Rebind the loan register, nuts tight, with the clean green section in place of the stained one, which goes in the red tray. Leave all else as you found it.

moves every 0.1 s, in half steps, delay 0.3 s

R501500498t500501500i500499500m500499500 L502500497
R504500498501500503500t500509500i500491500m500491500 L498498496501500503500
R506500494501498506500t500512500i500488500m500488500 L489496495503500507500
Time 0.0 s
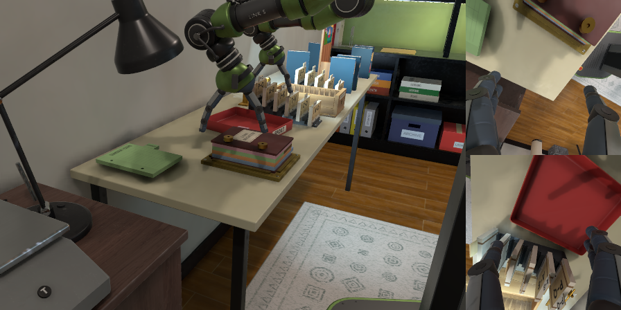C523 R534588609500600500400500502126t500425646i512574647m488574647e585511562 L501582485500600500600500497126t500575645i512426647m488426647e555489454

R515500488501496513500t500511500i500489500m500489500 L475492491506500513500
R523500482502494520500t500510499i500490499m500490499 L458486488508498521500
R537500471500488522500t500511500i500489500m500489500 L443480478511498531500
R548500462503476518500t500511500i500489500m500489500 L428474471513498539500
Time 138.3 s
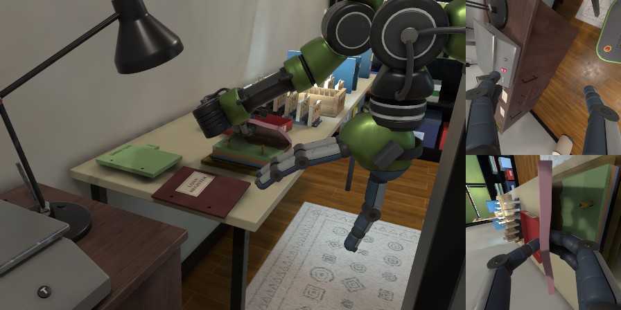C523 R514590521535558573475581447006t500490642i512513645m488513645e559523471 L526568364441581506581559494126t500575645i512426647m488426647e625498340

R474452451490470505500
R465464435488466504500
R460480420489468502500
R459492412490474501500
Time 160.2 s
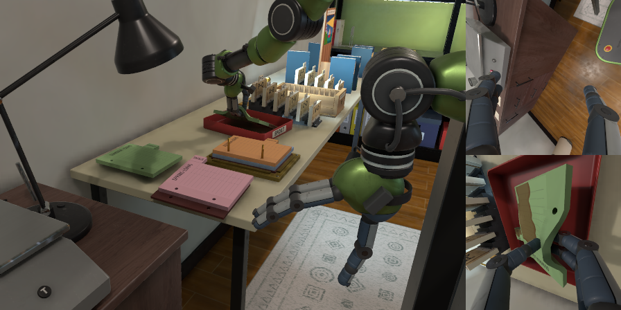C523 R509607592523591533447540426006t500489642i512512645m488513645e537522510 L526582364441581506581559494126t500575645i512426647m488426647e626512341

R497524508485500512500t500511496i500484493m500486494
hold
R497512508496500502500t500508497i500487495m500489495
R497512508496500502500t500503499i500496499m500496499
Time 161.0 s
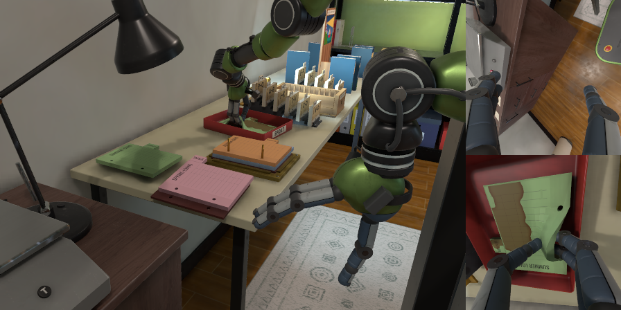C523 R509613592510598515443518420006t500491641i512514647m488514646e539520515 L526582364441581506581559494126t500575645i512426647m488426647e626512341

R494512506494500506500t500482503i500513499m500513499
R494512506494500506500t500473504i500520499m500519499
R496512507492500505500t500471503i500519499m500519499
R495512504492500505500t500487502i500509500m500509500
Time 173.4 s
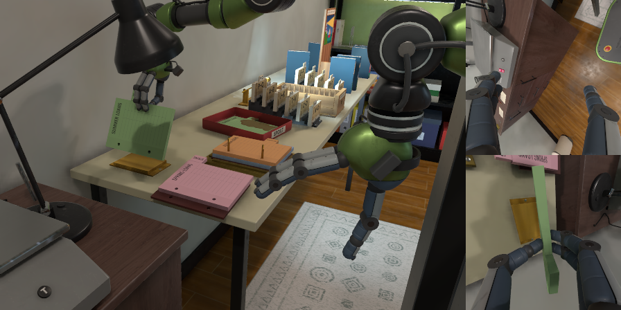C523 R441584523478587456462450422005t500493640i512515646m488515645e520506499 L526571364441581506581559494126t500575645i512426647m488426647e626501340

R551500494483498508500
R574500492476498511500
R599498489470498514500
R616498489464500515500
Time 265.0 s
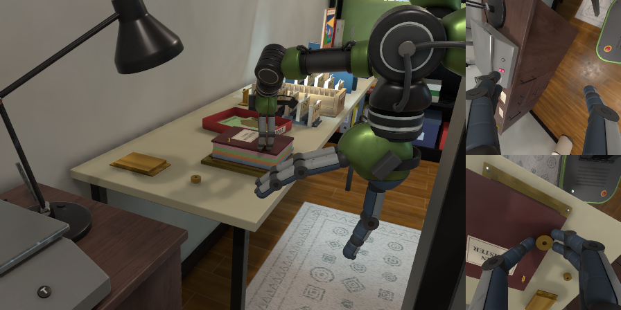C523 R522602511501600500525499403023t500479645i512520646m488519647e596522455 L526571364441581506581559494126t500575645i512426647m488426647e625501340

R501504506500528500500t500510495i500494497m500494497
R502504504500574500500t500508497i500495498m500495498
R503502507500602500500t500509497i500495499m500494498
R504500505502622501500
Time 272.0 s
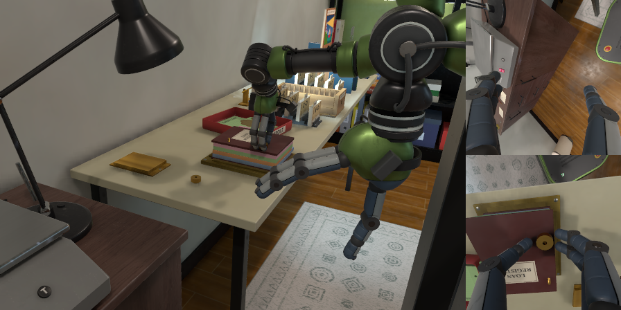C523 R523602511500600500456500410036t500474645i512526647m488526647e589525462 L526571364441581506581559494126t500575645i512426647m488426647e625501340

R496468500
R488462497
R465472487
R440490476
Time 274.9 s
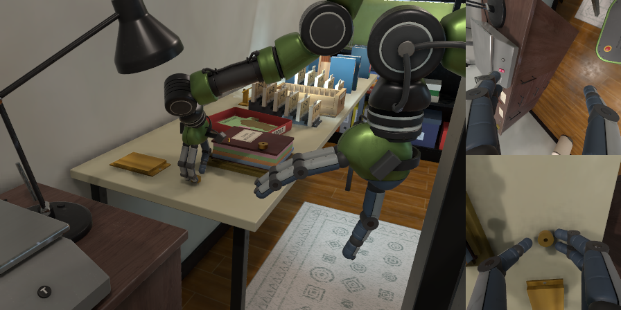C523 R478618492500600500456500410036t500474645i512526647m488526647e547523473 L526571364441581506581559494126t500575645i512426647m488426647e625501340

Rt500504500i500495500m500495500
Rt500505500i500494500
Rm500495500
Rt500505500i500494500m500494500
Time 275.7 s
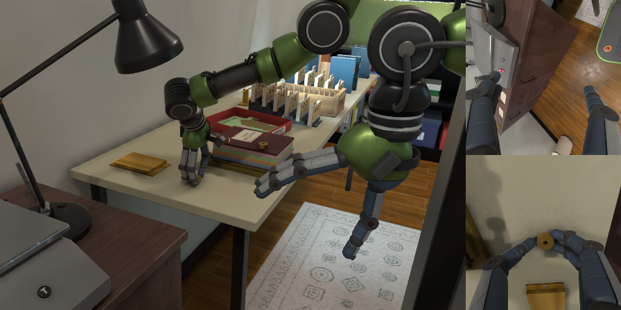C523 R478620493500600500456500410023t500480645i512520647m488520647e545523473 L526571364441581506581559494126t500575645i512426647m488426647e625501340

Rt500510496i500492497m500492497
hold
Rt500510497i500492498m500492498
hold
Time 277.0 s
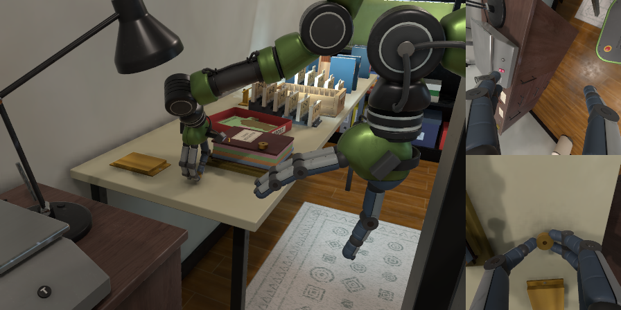C523 R478617493500600500456500410018t500483644i512517646m488518646e548523473 L526571364441581506581559494126t500575645i512426647m488426647e625501340

R526454538500456500500
R526458540500456500500
R529460544502456501500
R529464547500456500500
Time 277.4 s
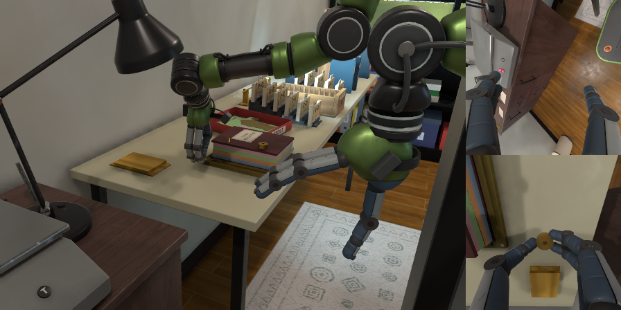C523 R481606496500600500469500405018t500483644i512517646m488518646e557526473 L526571364441581506581559494126t500575645i512426647m488426647e625501340

R533470549500456500500
R531478548500458500500
R530484545500458500500
R529490544500458500500
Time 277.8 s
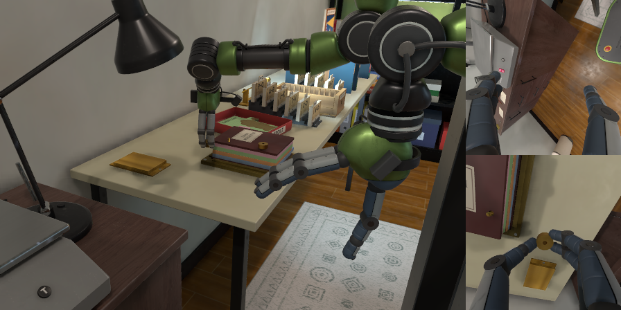C523 R486598504500600500496500400018t500483644i512517646m488518646e568527472 L526571364441581506581559494126t500575645i512426647m488426647e625501340

R528492546500456500500
R529496547500456500500
R529498547500456500500
R527500543500460500500
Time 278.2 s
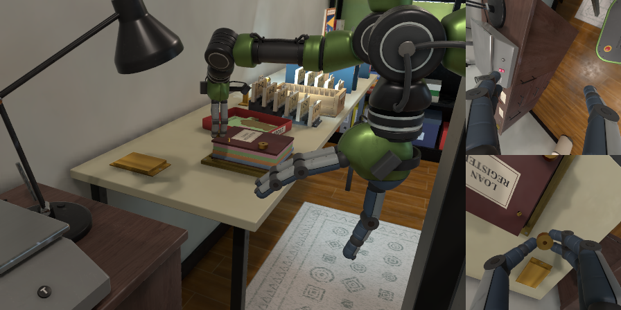C523 R492594512500600499525499403018t500483644i512517646m488517646e576527469 L526571364441581506581559494126t500575645i512426647m488426647e625501340

R523500538502466501500
R518502531502476501500
R513502520500484500500
R506502513500492500500
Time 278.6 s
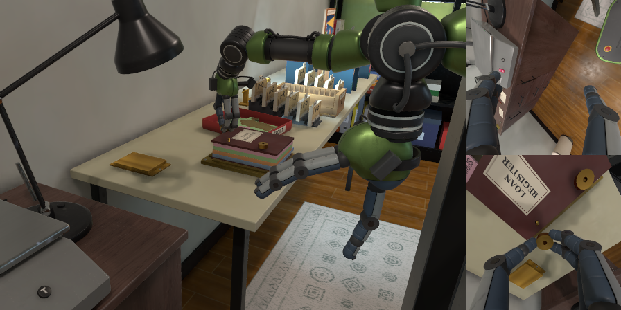C523 R496593519500600499547499411018t500483644i512517646m488517646e579526467 L526571364441581506581559494126t500575645i512426647m488426647e625501340

R503502507
hold
hold
hold
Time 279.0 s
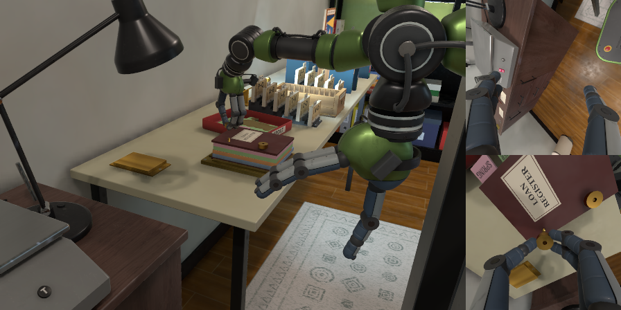C523 R499592523500600500557500418018t500483644i512517646m488517646e580526465 L526571364441581506581559494126t500575645i512426647m488426647e625501340

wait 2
R501506503
R500512504
R498516503
R498518503
R501518503
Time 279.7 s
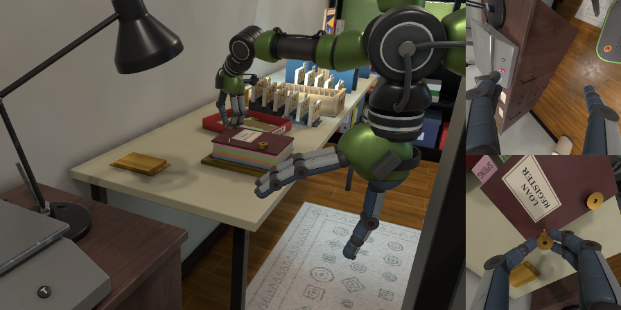C523 R499593523500600500557500418018t500483644i512517646m488517646e580526465 L526571364441581506581559494126t500575645i512426647m488426647e625501340

R501518503
R501516503
R501516503
R502518504
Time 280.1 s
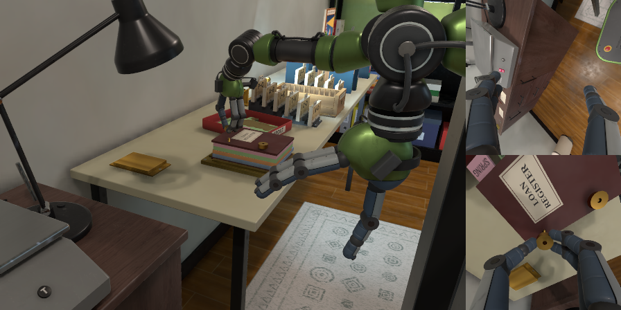C523 R498596523500600500557500418018t500483644i512517646m488517646e579526466 L526571364441581506581559494126t500575645i512426647m488426647e625501340

R502518504t500508497i500491497
R501518503
R501518503
R501516503
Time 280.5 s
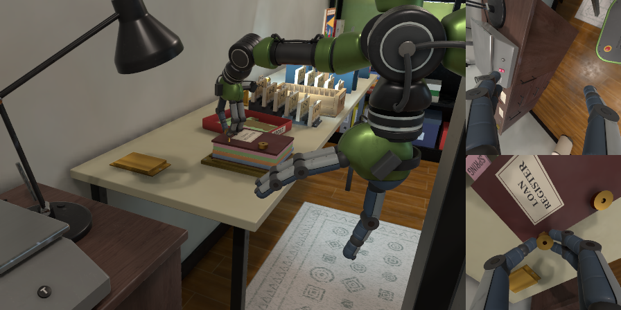C523 R499598523500600500557500418018t500483644i512517646m488517646e579526466 L526571364441581506581559494126t500575645i512426647m488426647e625501340

R501512503
R501510503
hold
R501508503
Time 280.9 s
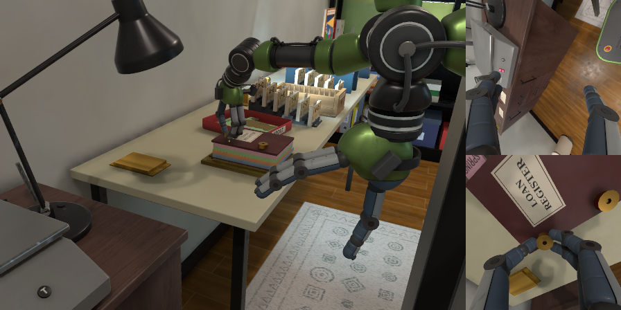C523 R499600523500600500557500418018t500483644i512517646m488517646e579526466 L526571364441581506581559494126t500575645i512426647m488426647e625501340

R501508503
R501508503
R501508503
hold
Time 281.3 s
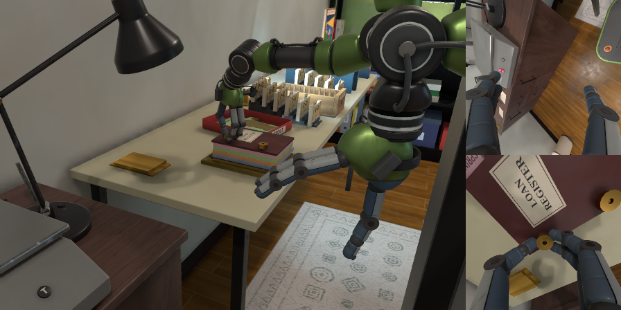C523 R499601523500600500557500418018t500483644i512517646m488517646e579526466 L526571364441581506581559494126t500575645i512426647m488426647e625501340

R502508504
hold
R501502506
hold
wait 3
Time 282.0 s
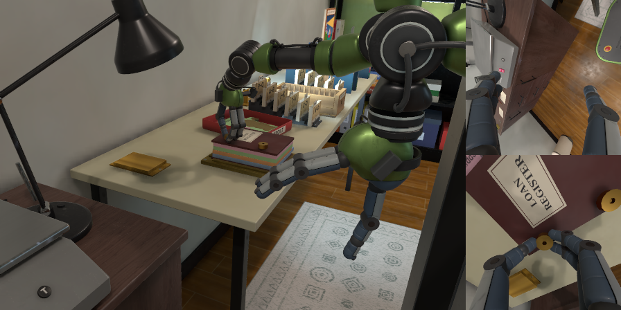C523 R498601523500600500557500418017t500482644i512516646m488517646e578526466 L526571364441581506581559494126t500575645i512426647m488426647e625501340

hold
R502504504498538499500
R502504504499578497500
R502504504501612498500
R504504505503628499500
R504504505503634499500
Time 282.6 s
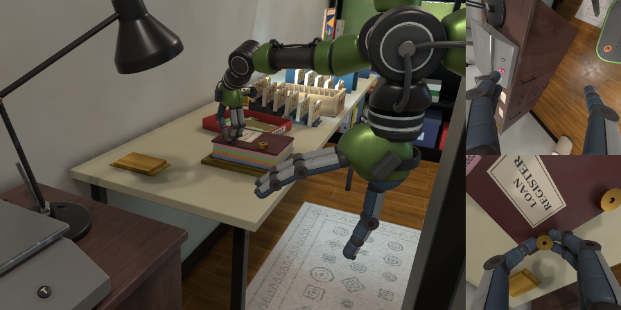C523 R499601523500600499553500415017t500482644i512516646m488517646e578527467 L526571364441581506581559494126t500575645i512426647m488426647e625501340

R504504505501636498500
R502504504501636498500
R503504502500636500500i500493498m500493498
R503504502500636500500t500503499i500497499m500497499
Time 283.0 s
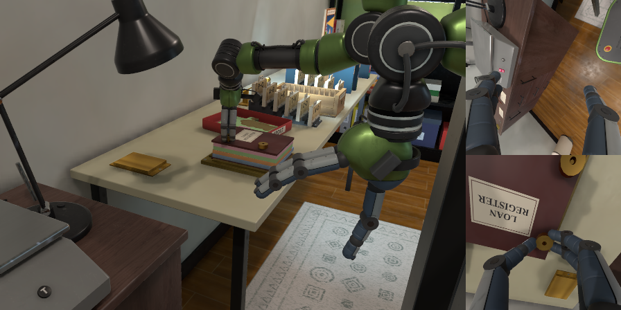C523 R499601523500600500483500401017t500482644i512516646m488517646e570527471 L526571364441581506581559494126t500575645i512426647m488426647e625501340

R502504501498634499500t500499500i500499500m500501500
R502504501498570496500t500498500i500501500m500501500
R501504503497482498500t500497500i500502500m500502500
R500504504498406499500t500496500i500503500m500503500
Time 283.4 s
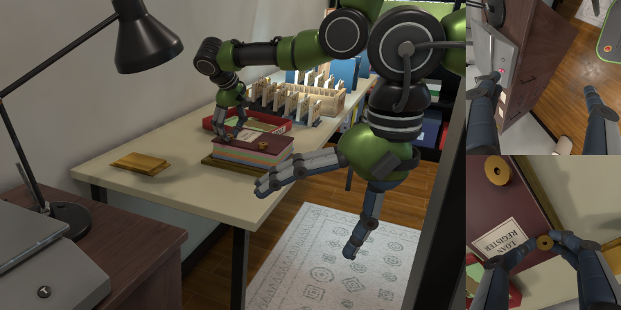C523 R499602523499600501411500454018t500482644i512517646m488518646e556525480 L526571364441581506581559494126t500575645i512426647m488426647e625501340

R500504504497374501500t500495501i500505500m500505500
R500504504499364502500i500506500
R498504503499362502500t500500501i500499500m500498500
R498504503499362502500t500504501i500495500m500495500
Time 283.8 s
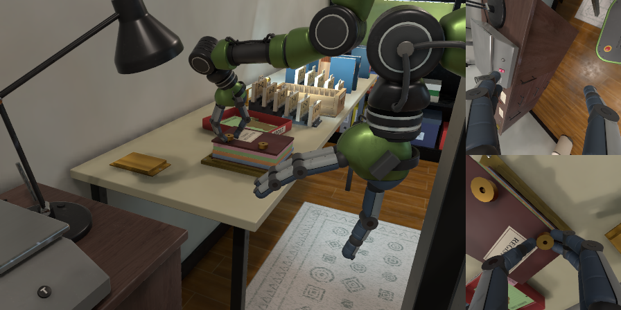C523 R499602523500600500411500454024t500480644i512520647m488520647e557525479 L525571364441581506581559494126t500575645i512426647m488426647e625501340

R496504502500362500500i500495500
R496504502499366502500t500505500i500494500m500495500
R497504501499372502500t500502499i500499499m500499499
R498502503501414503500t500505497i500496498m500496498
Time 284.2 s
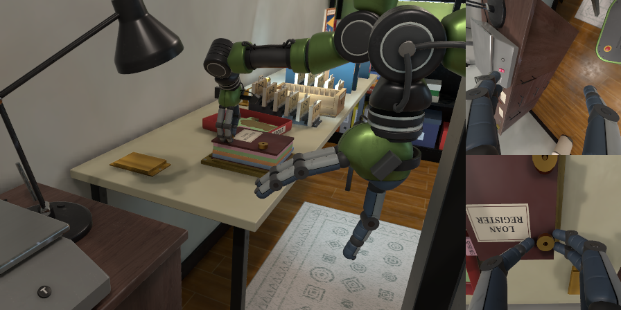C523 R499602523501600499473499404027t500478646i512522647m488521647e568527473 L526571364441581506581559494126t500575645i512426647m488426647e625501340

R500502504502490504500t500509496i500494497m500494497
R501502503501564503500t500510496i500493498m500492498
R502502504501610503500t500508497i500495498m500493498
R502502504502628501500t500506498i500497500m500495499
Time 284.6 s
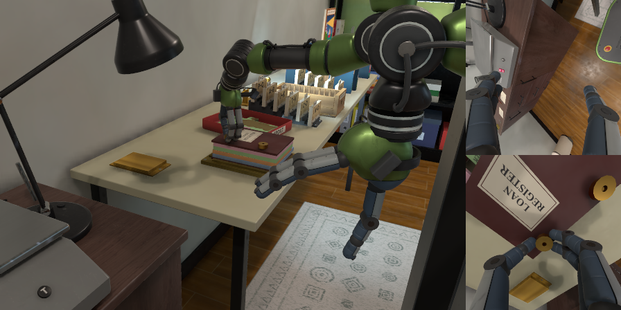C523 R499602523502600500545499411020t500481645i512518646m488518646e577527468 L526571364441581506581559494126t500575645i512426647m488426647e625501340

R502502504503636499500t500507498i500497499
R501500503501638498500t500508498i500496499m500493498
R501502503501638498500t500508497i500494498m500492497
R501502503500636500500t500506498i500495499m500494498
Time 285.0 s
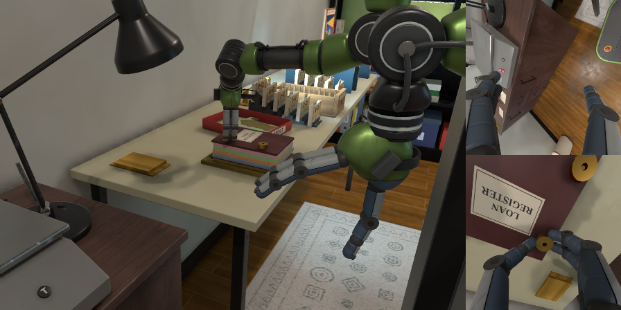C523 R499602523500600499486499401018t500482644i512516646m488518646e569527472 L526571364441581506581559494126t500575645i512426647m488426647e625501340

R501502503500636500500t500502499i500499499m500498499
R501500503498616499500t500499500i500501500m500501500
R500502504499536497500t500497500i500502500m500502500
R500502504498448499500t500496500i500503500m500503500
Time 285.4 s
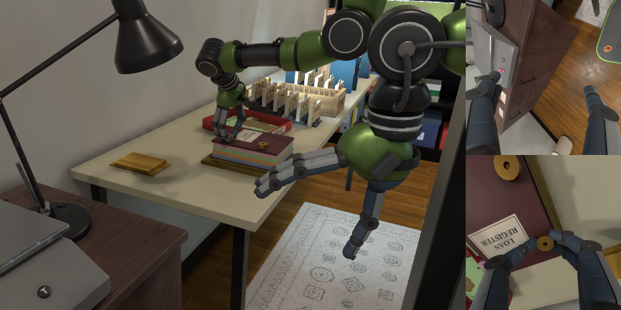C523 R499602523500600500423500436017t500483644i512517646m488518646e560526477 L526571364441581506581559494126t500575645i512426647m488426647e625501340

R500504504497388501500t500495500i500504500m500504500
R500502504497368501500
R500504504500364500500
R498504503500364500500t500503501i500496501m500495500
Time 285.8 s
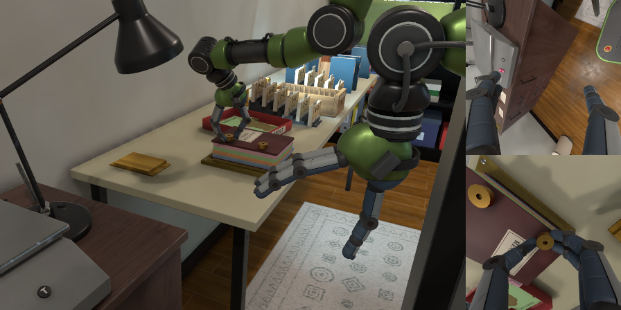C523 R499602523500600500407501464022t500480645i512519646m488520646e555525480 L526571364441581505581559494126t500575645i512426647m488426647e625501340

R498504503500364500500t500503501i500496501m500495500
R498504503499364502500
R499504502499370502500t500502500i500499500
R499504502501380503500t500503498i500497498m500498499
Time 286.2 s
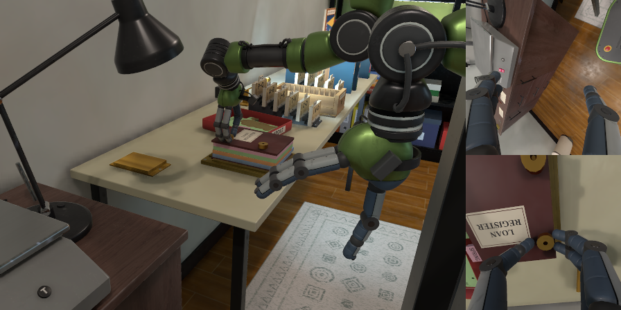C523 R499602523501600499462500407028t500477645i512522646m488523647e566527474 L526571364441581506581559494126t500575645i512426647m488426647e625501340

R499504502501444503500t500507497i500494497m500495498
R501504503501524503500t500510496i500491497m500492497
R502504504499590502500
R502502504501622503500t500506499i500497500m500495499
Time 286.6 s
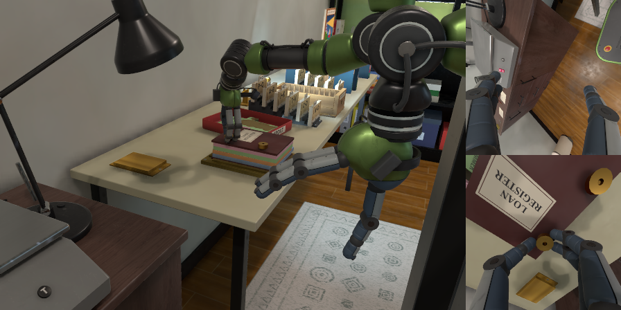C523 R499602523502600500546499411020t500481645i512518646m488519646e577527467 L526571364441581506581559494126t500575645i512426647m488426647e625501340

R502502504502632501500
R501502503503636499500t500506498i500496499m500494498
R501504503501636498500t500507497i500494498m500492497
R501504503501638498500t500508497i500493498m500491497
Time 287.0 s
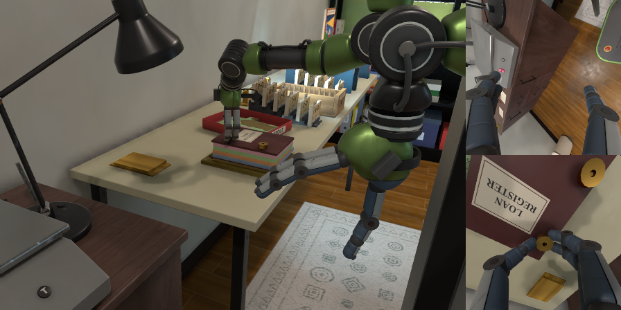C523 R499602523500600499508499400018t500483644i512516646m488518646e574527470 L526571364441581506581559494126t500575645i512426647m488426647e625501340

R501502503498638499500t500504499i500496499m500496499
R501502503498636499500t500500501i500500501m500501500
R501502503498586499500t500498500i500502500m500502500
R500504504498498499500t500497500i500503500m500503500
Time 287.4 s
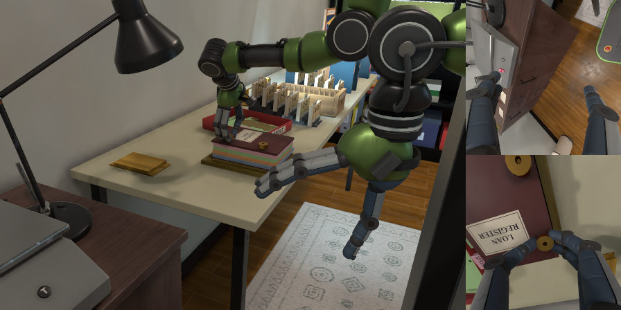C523 R499602523500600500425500434017t500483644i512516646m488518646e559526478 L526571364441581506581559494126t500575645i512426647m488426647e625501340

R498504506498420499500t500496500i500504500m500503500
R498504503497378501500t500495500i500505500m500504500
R501504503500366500500t500495501i500505500
R499504502499364502500i500503500
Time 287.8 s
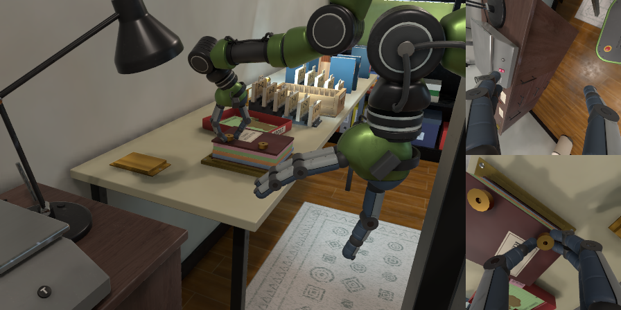C523 R499602523500600500406500465022t500481645i512519647m488521646e556525479 L526571364441581506581559494126t500575645i512426647m488426647e625501340

R498504503499362502500t500504501i500495500m500495500
R498504503499362502500t500505500i500495500m500495500
R498504503501366503500t500505500i500495500
R499504502501372503500t500504500i500495500m500495500
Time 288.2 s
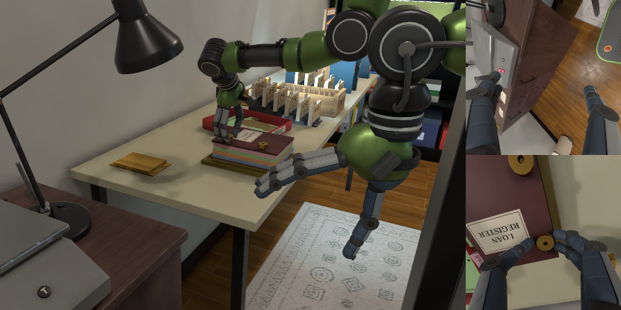C523 R499602523501600499451500413031t500476645i512524647m488524646e565526474 L526571364441581506581559494126t500575645i512426647m488426647e625501340

R498502503501402503500t500503499i500498499m500498499
R501502503501476503500t500507497i500495498m500496498
R501504503499552502500t500511495i500493497m500493497
R501504503500606500500t500509496i500494498m500493498
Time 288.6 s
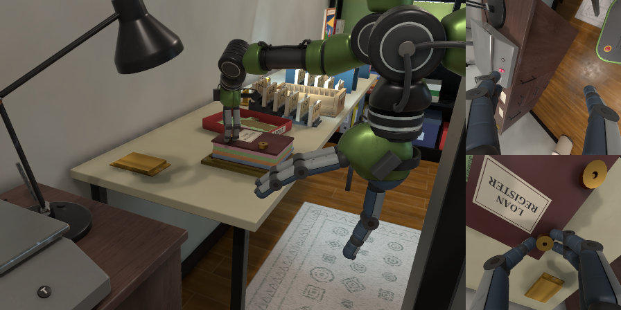C523 R499602523501600499530499405021t500481646i512519647m488519647e576527469 L526571364441581506581559494126t500575645i512426647m488426647e625501340

R502504504500628500500t500507498i500497499m500495499
R502502504503636499500t500507498i500496499m500494499
R501502503503636499500t500508497i500495499m500493498
R501502503501636498500t500509497i500493498m500491497
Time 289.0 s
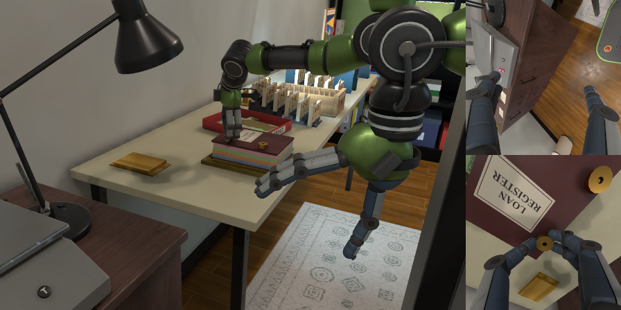C523 R499602523501600499520499402017t500483645i512516646m488518646e575527469 L526571364441581506581559494126t500575645i512426647m488426647e625501340

R501502503500636500500t500507497i500494498m500493497
R501502503500638500500t500503499i500498499m500498499
R501502503499628497500t500499500i500501500m500501500
R501502503499554497500t500498500i500502500m500502500
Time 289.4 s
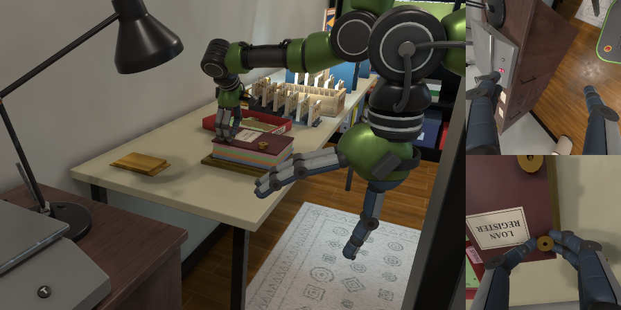C523 R499602523500600500442500418017t500483645i512517646m488518646e564526475 L526571364441581506581559494126t500575645i512426647m488426647e625501340

R500502504498464499500t500496500i500503500m500503500
R498504503497396501500t500495500i500504500m500504500
R498504503497370501500t500494500i500505500m500505500
R500504504500364500500m500503500
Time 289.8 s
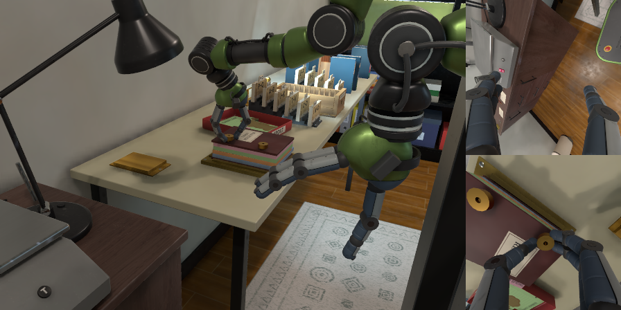C523 R500602523501600501403501476020t500482645i512519646m488520646e554524481 L526571364441581506581559494126t500575645i512426647m488426647e625501340

R500504504500364500500t500502501i500497501m500497501
R498504503499364502500
R498504503499364502500m500495500
R498504503499368502500t500505500i500495500m500494500
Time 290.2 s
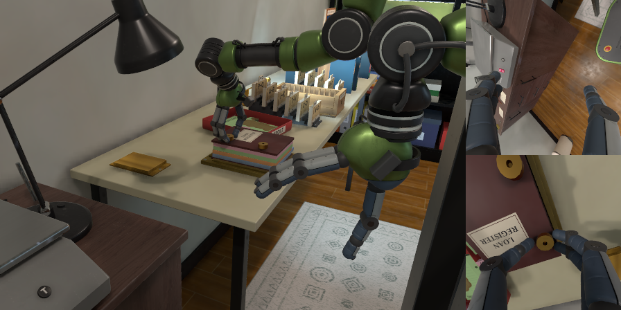C523 R499602523501600499449500414031t500476645i512524646m488525646e566527474 L526571364441581506581559494126t500575645i512426647m488426647e625501340

R497504501499374502500t500503499i500497499m500497499
R496502502501404503500t500507498i500494498m500494498
R498502503501444503500t500510496i500492497m500492497
Rt500511496i500492497m500491497
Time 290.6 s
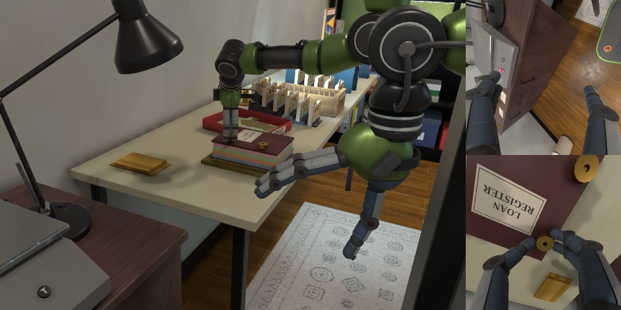C523 R499602523502600499519499402022t500480646i512519647m488520647e574527469 L526571364441581506581559494126t500575645i512426647m488426647e625501340

Rt500507497i500494498m500493498
R501502503499500502500
hold
R501502503499526502500t500507498
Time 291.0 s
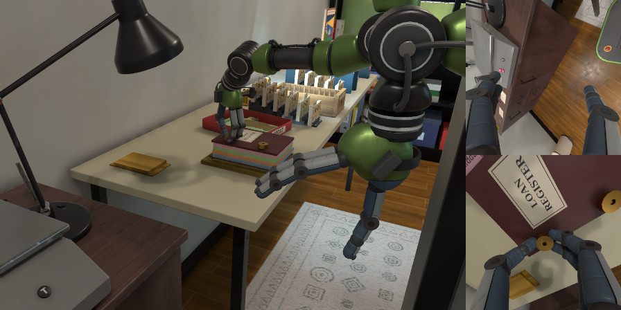C523 R499602523501600500558500419018t500483645i512516646m488518646e578527467 L526571364441581506581559494126t500575645i512426647m488426647e625501340

R502502504500564500500
R502502504500600500500
R502502504501622498500t500508497
R502502504503632499500m500494498
